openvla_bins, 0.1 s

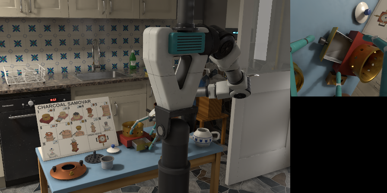R -5 234 1617, -42 80 43, -42 -60 68, 145, tips 0 -78 200, 68 39 200, -69 39 200. Base. Camera 698, 1 -97 -25

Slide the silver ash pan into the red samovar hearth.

124 125 134 131 127 134 211 128 128 128 128 128 128 128 128 128 128 128 128
